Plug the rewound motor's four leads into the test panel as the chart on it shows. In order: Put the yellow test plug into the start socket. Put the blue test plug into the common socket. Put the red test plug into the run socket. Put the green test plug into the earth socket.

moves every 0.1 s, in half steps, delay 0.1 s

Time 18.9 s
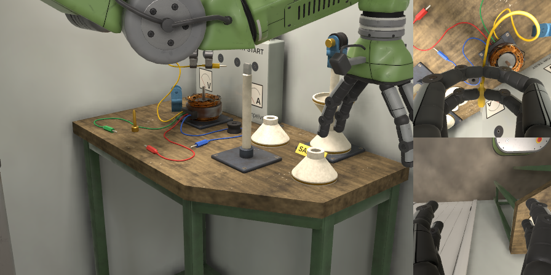C520 R557571435500600500441500581126t518426647i518574647m482574647r482426647e483524418 L496576576497600500496500600000t519506631i518495631m482489630r482511630e443532524

L555506477500428496500
L563510485502432496500
L560510499502450496500
L548508510500472496500
L526504509
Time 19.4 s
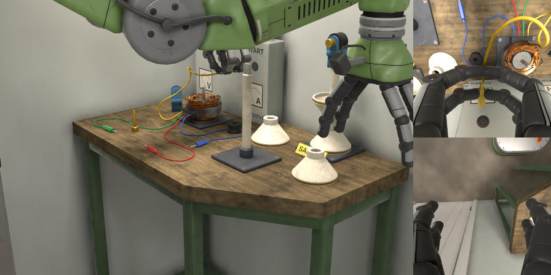C520 R557571435500600500441500581126t518426647i518574647m482574647r482426647e483524418 L513579573499600500441500581000t519506631i518495631m482489630r482511630e453531526

L506500504
hold
hold
hold
hold
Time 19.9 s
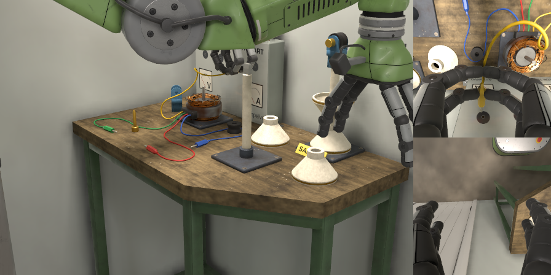C520 R557571435500600500441500581126t518426647i518574647m482574647r482426647e483524418 L514579574500600500441500581000t519506631i518495631m482489630r482511630e454531527

L498500500500498500500
L498500502
hold
hold
hold
L502496504502500500500
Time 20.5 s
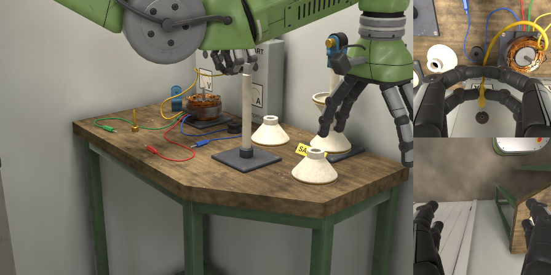C520 R557571435500600500441500581126t518426647i518574647m482574647r482426647e483524418 L514579574500600500440500580000t519506631i518495631m482489630r482511630e454530527

L506496508
L508498508
L506500508
L508498508
L508498506
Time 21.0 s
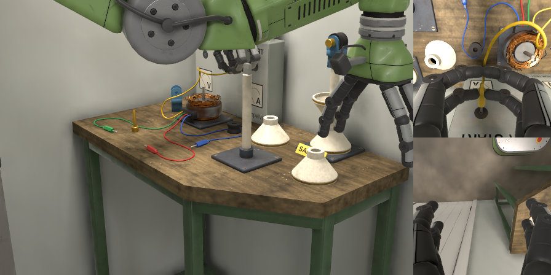C520 R557571435500600500441500581126t518426647i518574647m482574647r482426647e483524418 L516579576500600501440499580000t519506631i518495631m482489630r482511630e456529528

L510498509
L511498511
L513496513
L515498513
L513496513
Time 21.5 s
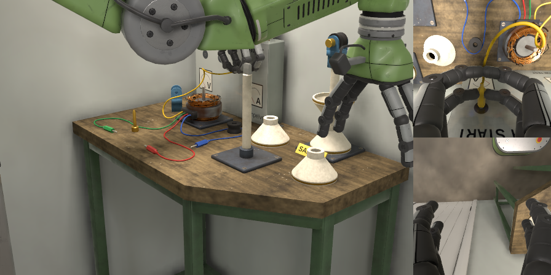C520 R557571435500600500441500581126t518426647i518574647m482574647r482426647e483524418 L519579578500600500440500580000t519506631i518495631m482489630r482511629e458526531

L513496513
L511498511
hold
L502496504
L496496500
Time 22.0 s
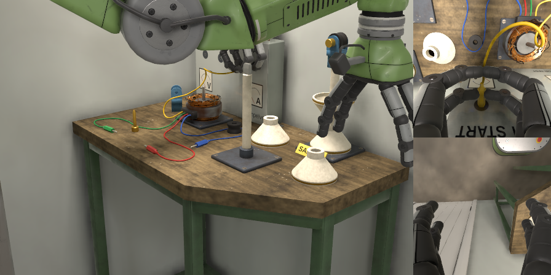C520 R557571435500600500441500581126t518426647i518574647m482574647r482426647e484524418 L520579579500600501440500580000t519506631i518495631m482489630r482511630e460525531

L496498498
L496498498
hold
hold
hold
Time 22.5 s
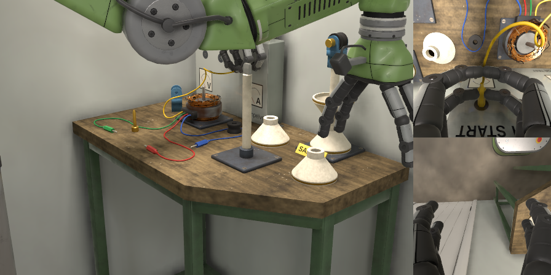C520 R557571435500600500441500581126t518426647i518574647m482574647r482426647e483524418 L520579579500600501440500580000t519506631i518495631m482489630r482511630e459526531

hold
hold
L496498498
L494498498
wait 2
Lt500482484i500528474m500528478r500473479
Lt500493493i500513488m500515490r500485490
Lt500509500i500493498m500498499r500502499
L494498498t500514500i500485500m500491501r500509501
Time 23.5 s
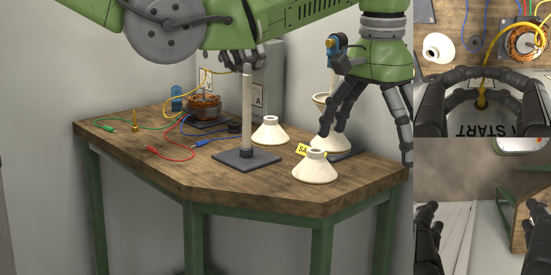C520 R557571435500600500441500581126t518426647i518574647m482574647r482426647e483524418 L519579579500600501440499580000t518508630i518495630m482489630r482511630e459526531

Lt500515501i500483501m500490501r500511501
Lt500509501m500490502
Lt500502500i500495501m500496501r500504501
hold
L500498498i500501500m500501500
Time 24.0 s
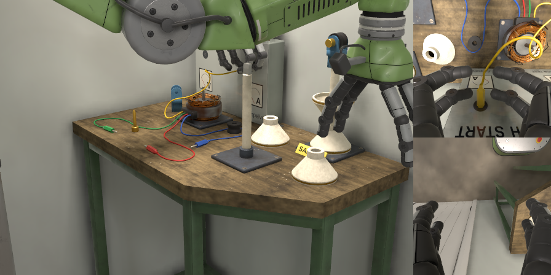C520 R557571435500600500441500581126t518426647i518574647m482574647r482426647e483524418 L519579579500600501440500580026t519521631i518479631m482479631r482521631e459526531

Lr500499500
hold
hold
L494478496500506500500
L490458491500516500500
L483460483500540500500
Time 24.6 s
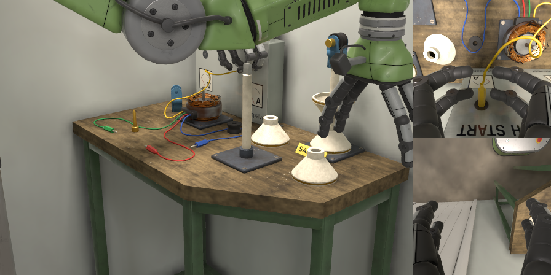C520 R557571435500600500441500581126t518426647i518574647m482574647r482426647e483524418 L519576578500600501443499582025t519520631i518480631m482480631r482520631e458526530

L473474473498564500500
L470490466498578500500
L470502466500582500500
L472510466500586502500
L476514467500586502500
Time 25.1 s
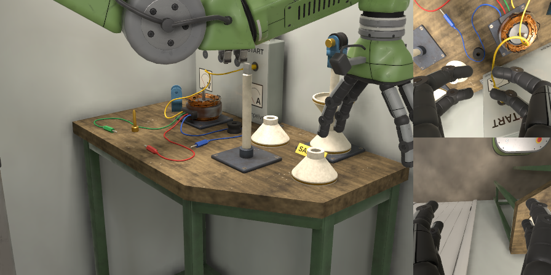C520 R557571435500600500441500581126t518426647i518574647m482574647r482426647e483524418 L512572571501600500504500600024t519520631i518480631m482480631r482520631e451529524

L478518469500586502500
L479522471500586500500
L481526471500586500500
L481530473500586500500
L481536475500586500500
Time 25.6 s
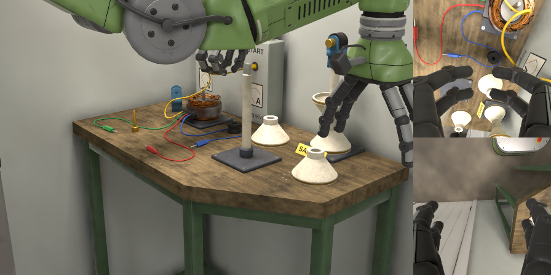C520 R557571435500600500441500581126t518426647i518574647m482574647r482426647e483524418 L507577563500600500570500572024t519520631i518480631m482480631r482520631e446532519

L483540477500584502500
L485544477500586500500
L485546477500586500500
L485550477500584500500
L485554475500584500500
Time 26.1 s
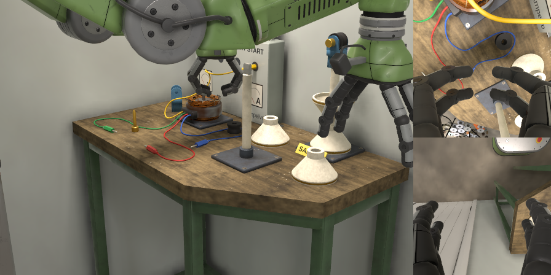C520 R557571435500600500441500581126t518426647i518574647m482574647r482426647e483524418 L503590557500600500600500490024t519520631i518480631m482480631r482520631e439536513

L483560475500584500500
L485562477500578498500
L489556483500554498500
L493546490500530500500
L496526494500514500500
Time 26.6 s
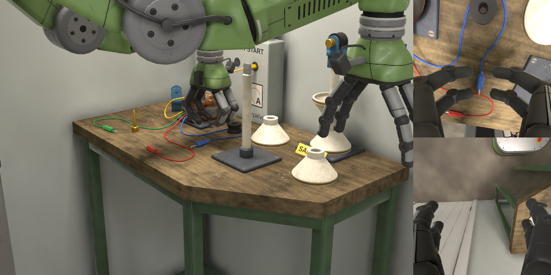C520 R557571435500600500441500581126t518426647i518574647m482574647r482426647e483524418 L500606551500600500573500432024t519520631i518480631m482480631r482520631e435540509

hold
L498498500
hold
hold
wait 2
L500500502
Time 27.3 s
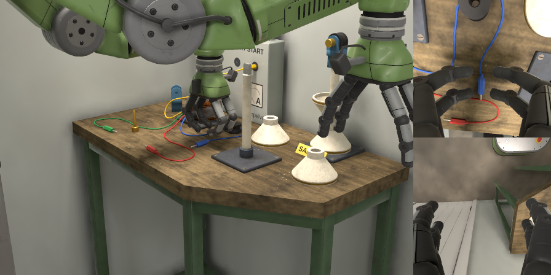C520 R557571435500600500441500581126t518426647i518574647m482574647r482426647e483524418 L499608551499600500571500429024t519520631i518480631m482480631r482520631e435540509

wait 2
L498498498
hold
L498504498
L496514498500500498500
L494522496
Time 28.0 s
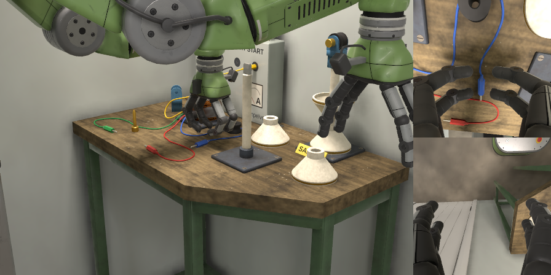C520 R557571435500600500441500581126t518426647i518574647m482574647r482426647e483524418 L500609551500600500571500429024t519520631i518480631m482480631r482520631e435540509

L494526498
L498524500
L498520500
L498512500
hold
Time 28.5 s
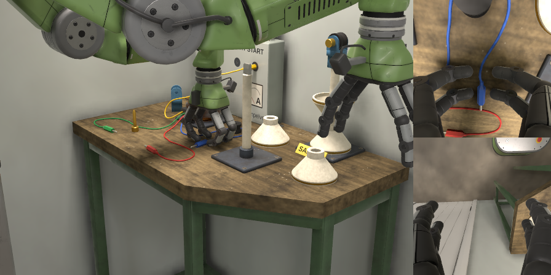C520 R557571435500600500441500581126t518426647i518574647m482574647r482426647e483524418 L499615551500600500571500429024t519520631i518480631m482480631r482520631e435542509

hold
Lt500495500i500505500m500505500r500495500
hold
Li500505500r500495500
Lt500497500i500505500m500505500r500495500
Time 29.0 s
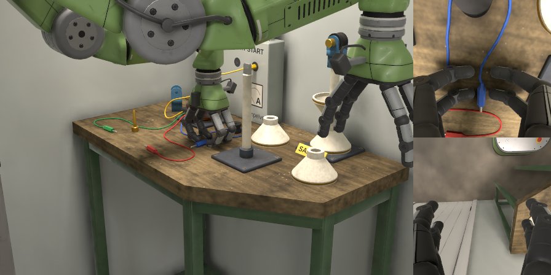C520 R557571435500600500441500581126t518426647i518574647m482574647r482426647e483524418 L499616551500600500571500429018t519517631i518483630m482483630r482517630e435542509

Li500505500m500505500r500495500
Lt500497500i500505500
Lt500497500i500505500m500500501r500500501
Lt500496500i500505500m500499500r500501500
Lt500496500i500505500
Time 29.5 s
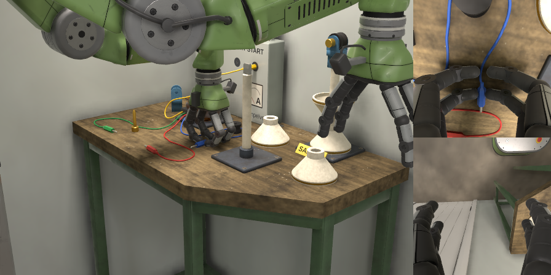C520 R557571435500600500441500581126t518426647i518574647m482574647r482426647e483524418 L499616551500600500571500429006t519512630i518490630m482487630r482512630e435542509

Lt500496500i500505500
Lt500496500i500505500
Lt500496500i500505500
Lt500496500i500505500
Lt500500499i500501499
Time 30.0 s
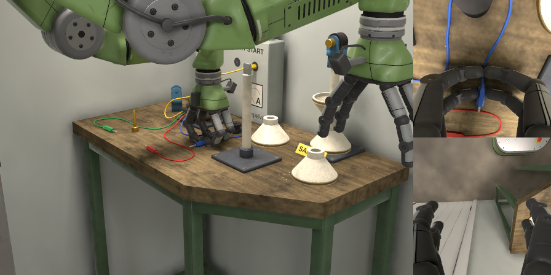C520 R557571435500600500441500581126t518426647i518574647m482574647r482426647e483524418 L499615551500600500571500429000t519508631i518494631m482486630r482513630e435542509

Lt500492494i500514491m500513493r500487493
Lt500484487i500525479m500524483r500476483
Lt500481486i500527477m500526481r500474481
Lt500483487i500525479m500523485r500477484
L498500498t500483487i500526479m500523484r500476484
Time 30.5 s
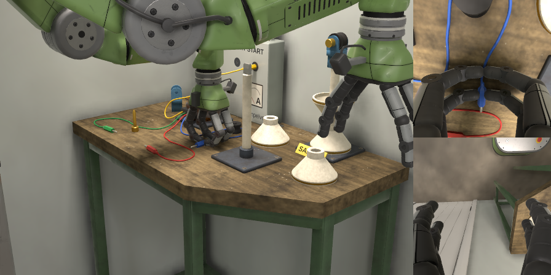C520 R557571435500600500441500581126t518426647i518574647m482574647r482426647e483524418 L499616551500600500571500429000t519508630i518495630m482489628r482511628e435542509

L498498498t500483486i500527478m500524483r500476483
L502490502500498500500t500482486i500527477r500475482
L508478508t500481485i500528476m500525481r500474481
L511468513500498500500i500528475m500526481
L513464515500496500500t500480484i500529474m500527480r500473480
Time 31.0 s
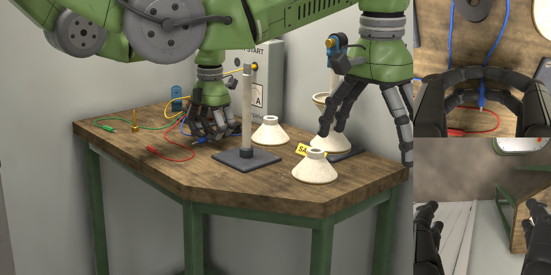C520 R557571435500600500441500581126t518426647i518574647m482574647r482426647e483524418 L500613552500600500572500430000t519507631i518495631m482489629r482511629e436541509

L511470513t500480483i500530473m500527479r500472479
L504484504m500528478r500471478
Lt500479482i500531472m500528477r500471477
L498498500i500531471m500529476r500470476
hold
hold
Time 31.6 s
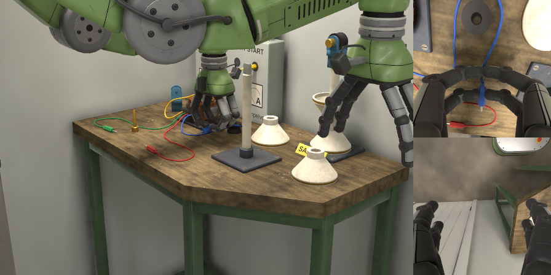C520 R557571435500600500441500581126t518426647i518574647m482574647r482426647e483524418 L502608554500600500573500431000t519507630i518495631m482489629r482511629e438539511

Lt499479482
hold
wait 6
L500478504502484500500
L502456508502466500500
L499438510502450500500
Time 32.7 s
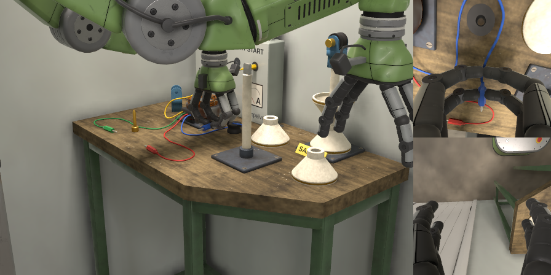C520 R557571435500600500441500581126t518426647i518574647m482574647r482426647e483524418 L503604554500600501578500438000t518507630i518495631m482489629r482511630e438539511

L493428514500438500500
L485426515500432500500
L479428515500430500500
L471436513498430500500
L463444512498430500500
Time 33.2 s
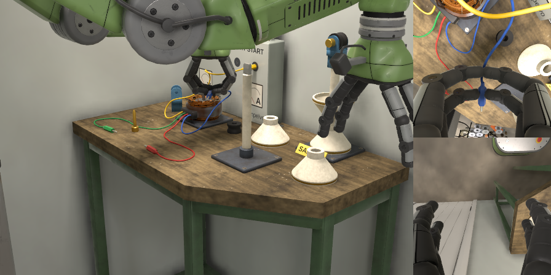C520 R557571435500600500441500581126t518426647i518574647m482574647r482426647e483524418 L499584559501600501600499500000t518507630i518495631m482490629r482511630e437535513

L459450514498430502500
L459456514498428502500
L459462514498428502500
L463466516500428500500
L467472518500430500500
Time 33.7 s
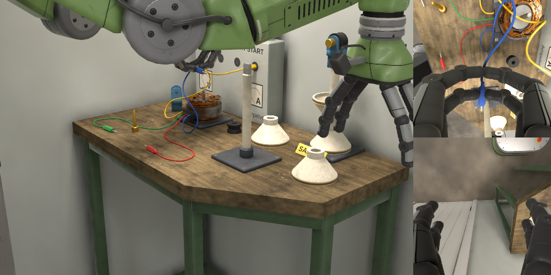C520 R557571435500600500441500581126t518426647i518574647m482574647r482426647e483524418 L489573562500600500582500557000t518507631i518495631m482490629r482511630e434533513

L471476523500430502500
L476482529498430502500
L482486533500430500500
L488492539500430502500
L494496546500430502500
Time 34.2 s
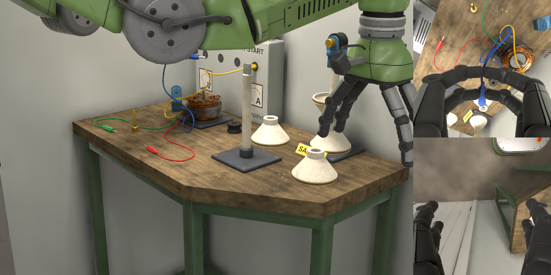C520 R557571435500600500441500581126t518426647i518574647m482574647r482426647e483524418 L483568570500600500528500596000t518507631i518495631m482490629r482511630e433532516

L499498554500430500500
L505502562502432500500
L512506569502434500500
L520512575502438500500
L528524576502446498500
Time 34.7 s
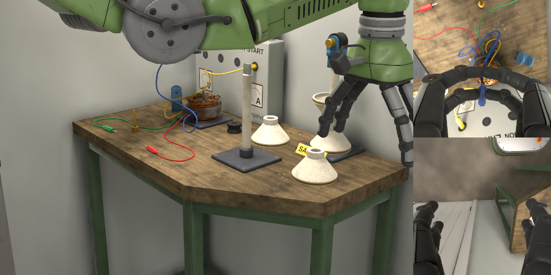C520 R557571435500600500441500581126t518426647i518574647m482574647r482426647e483524418 L486570589499600499459500591000t518507631i518495631m482490629r482511630e442532532

L534536572502454498500r500469475
L531540552502470498500
L525536529502486496500
L511520511
L502504500
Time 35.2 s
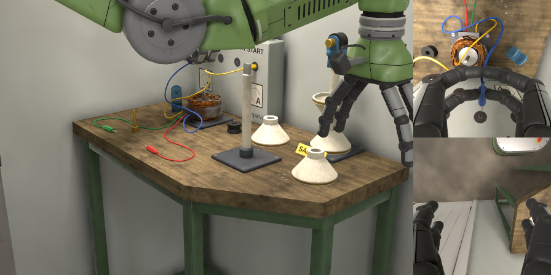C520 R557571436500600500441500581126t518426647i518574647m482574647r482426647e483524418 L493579602500600499438501579000t518507631i518495631m482490629r482511630e447528541

hold
hold
hold
hold
L500500498
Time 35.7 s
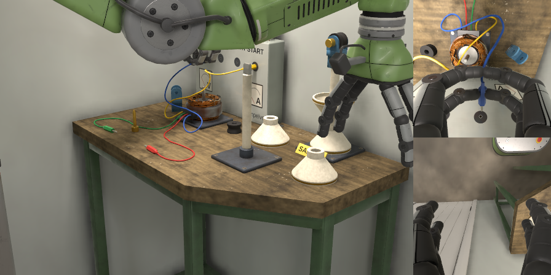C520 R557571436500600500441500581126t518426647i518574647m482574647r482426647e483524418 L493579602501600500439501579000t518507631i518495631m482490629r482511630e447529540

hold
Lr500469474
Le498480496
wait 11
L504498502502500500500
L510496505
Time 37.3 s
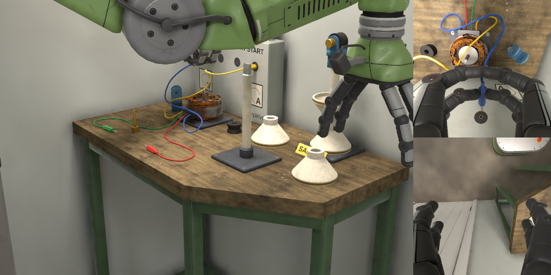C520 R557571436500600500441500581126t518426647i518574647m482574647r482426647e483524418 L493579602501600500439500579000t518507631i518495631m482490629r482511630e447529540

L512496507
L510496507
L508498506
L508498506
L510498507
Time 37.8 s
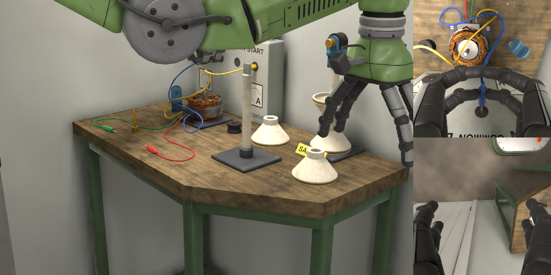C520 R557571436500600500441500581126t518426647i518574647m482574647r482426647e483524418 L496579604500600500439500579000t518507631i518495631m482490629r482511630e449526542

L512498509
L513496511
L515498511
L515498511
L515496513
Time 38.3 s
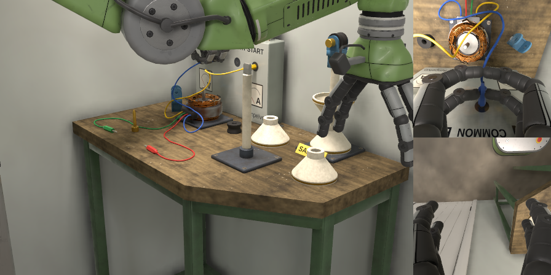C520 R557571435500600500441500580126t518426647i518574647m482574647r482426647e483524418 L499579605500600500438500579000t518507631i518495631m482490629r482511630e452522545

hold
Lm500529477
L502498502
L496498498
L496498498
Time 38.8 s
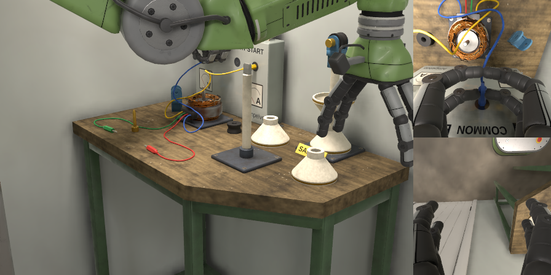C520 R557571435500600500441500581126t518426647i518574647m482574647r482426647e484524418 L500579606501600501439500579000t518507631i518495631m482490629r482511630e452522545

hold
hold
Lr500470474
Lt501486488i500522481m500521485r500477483
Lt501501496i500503494m500505496r500494494
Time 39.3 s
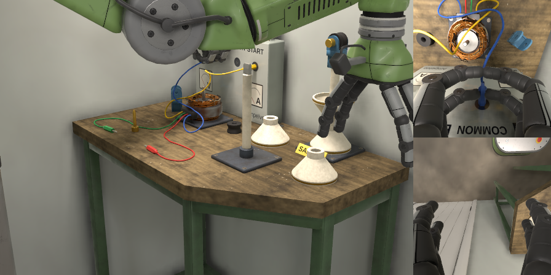C520 R557571435500600500441500581126t518426647i518574647m482574647r482426647e483524418 L500579606501600501439500579000t518507631i518495631m482490629r482511630e452523545

Lt500512500i500487500m500492501r500507500
Lt500513500i500484500m500490501r500509500
Lt500513502i500482502m500488503r500510502
Lt500505501i500491501m500493502r500506501
Lt500501500i500498500m500498500r500502500
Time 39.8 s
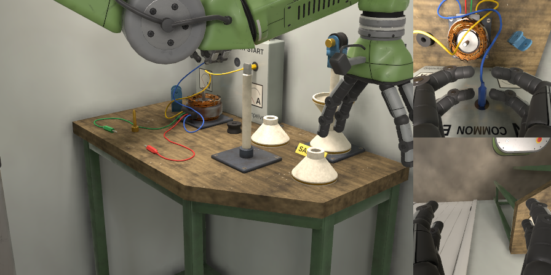C520 R557571435500600500441500581126t518426647i518574647m482574647r482426647e483524418 L499579606500600500439500579027t518521631i518479630m482479631r482520631e452523545

Li500501500m500501500
Lt500499500r500499500
Li500501500
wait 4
L498496498
hold
hold
hold
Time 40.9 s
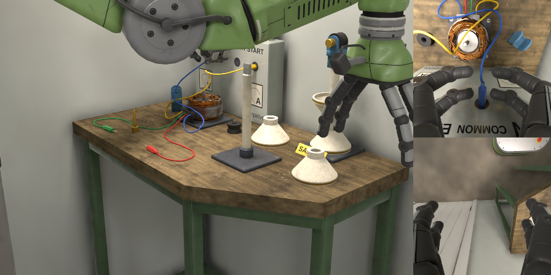C520 R557571435500600500441500581126t518426647i518574647m482574647r482426647e483524418 L499579606501600501439500579024t518520631i518480630m482480631r482520631e452523545

L494478492500498500500
L489458481500492500500
L478462457500478500500
L465476432500464500500
L458494416500456500500
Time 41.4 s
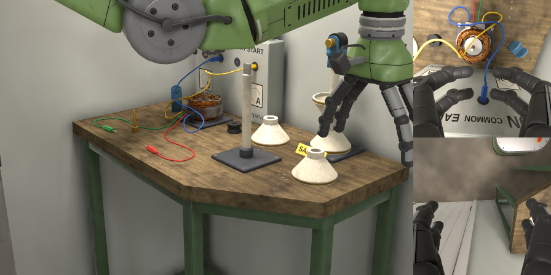C520 R557571436500600500441500581126t518426647i518574647m482574647r482426647e483524418 L495572598501600501427500568024t518520631i518480630m482480631r482520631e448529538

L457510410498452500500
L459522408498452502500
L461530410498450502500
Re502502500 L465536410498450502500e456532432
L469540412496450500500
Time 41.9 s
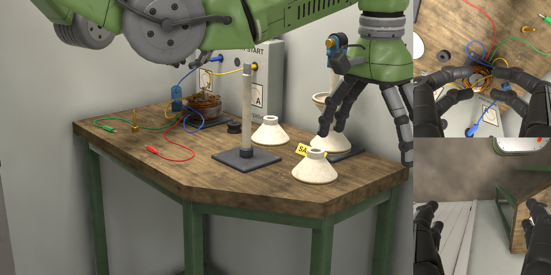C520 R557571435500600500441500581126t518426647i518574647m482574647r482426647e483525418 L485578574500600502404500529024t518520631i518480630m482480631r482520631e435542519

L470542414498450500500
L468546416498450502500
L470548418498452500500
L472550420498452500500
L474550421498450500500
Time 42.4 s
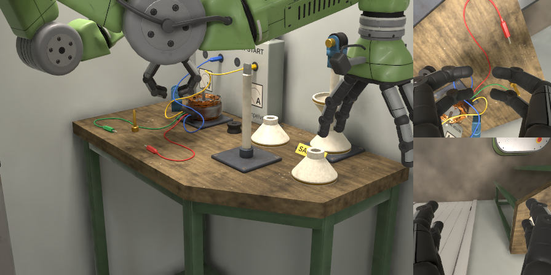C520 R557571435500600500441500581126t518426647i518574647m482574647r482426647e483525418 L477589553500600501401500488024t518520631i518480630m482480631r482520631e424548505

L474550423500452500500
L474554427500454500500
L475556433498456498500
L484552453498468498500
L491544474500482498500
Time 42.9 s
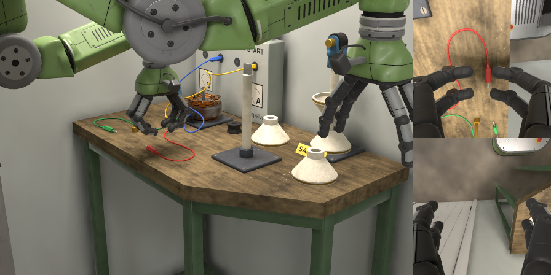C520 R557571435500600500441500581126t518426647i518574647m482574647r482426647e484525418 L471605533500600500416500446024t518520631i518480630m482480631r482520631e407551491

L495526490
hold
L498500500
hold
hold
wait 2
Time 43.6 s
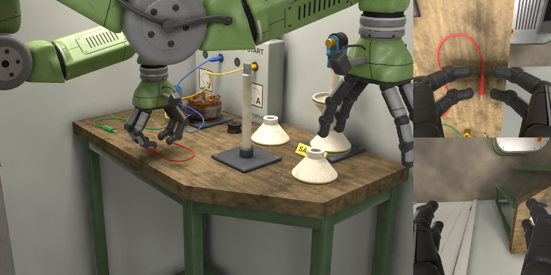C520 R557571435500600500441500581126t518426647i518574647m482574647r482426647e484525418 L470608532500600500417500444024t518520631i518480630m482480631r482520631e405551490

L498500502
hold
hold
hold
L498510500500498500500
L498520500
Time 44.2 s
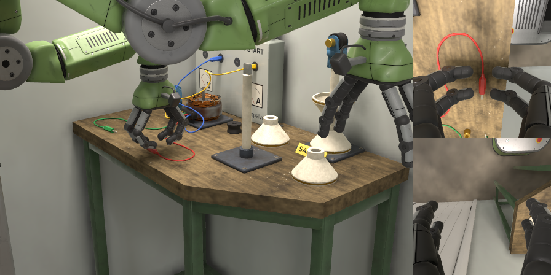C520 R557571435500600500441500581126t518426647i518574647m482574647r482426647e484525418 L470609532500600500417500444024t518520631i518480630m482480631r482520631e406551490

L498526500
L498526500
L496522500
L496516498
L498508498500500500500
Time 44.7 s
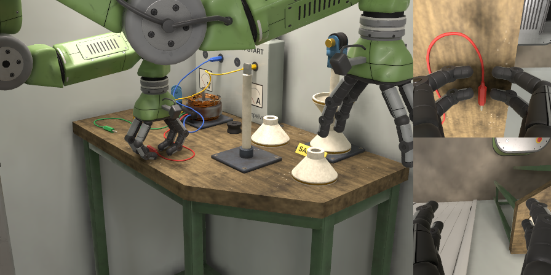C520 R557571435500600500441500581126t518426647i518574647m482574647r482426647e484525418 L470616532500600500418500443024t518520631i518480630m482480631r482520631e406551490

hold
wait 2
Lt500496500i500504500m500505500r500495500
hold
Li500504500
Lt500497501i500504501m500504501r500496501
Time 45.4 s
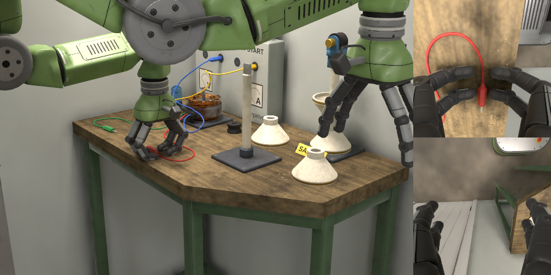C520 R557571435500600500441500581126t518426647i518574647m482574647r482426647e484525418 L470616532500600500418500443018t518517630i518483630m482484630r482516630e406551490

Li500504501m500504501r500496501
Lt500497501i500504501m500504501r500496501
Lt500497500i500505500m500505500r500495500
Lt500496500i500505500m500500499r500500499
Lt500496500i500505500
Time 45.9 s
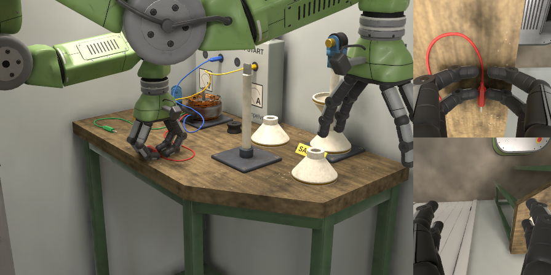C520 R557571435500600500441500581126t518426647i518574647m482574647r482426647e484525418 L470615532500600500418500443008t518513631i518489631m482488631r482512631e406551490

Lt500496500i500505500m500499500r500501500
Lt500497500i500505500
Lt500497501i500504501
Lt500497500i500504500
Lt500496500i500505500
Lt500496500
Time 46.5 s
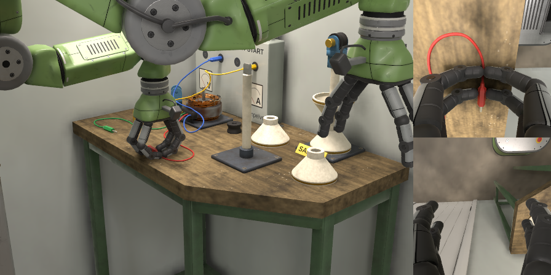C520 R557571435500600500441500581126t518426647i518574647m482574647r482426647e484525418 L470615532500600500418500443000t518508631i518494631m482487631r482514631e406551490

Lt500497497i500507496m500507497r500494497
Lt500488491i500519486m500519488r500481488
Lt500482485i500526477m500526480r500474480
L496502500t500485489i500523482m500522485r500478485
L496500498t500487491i500521485m500519489r500481489
L498492498t500486490i500521484m500519488r500480488
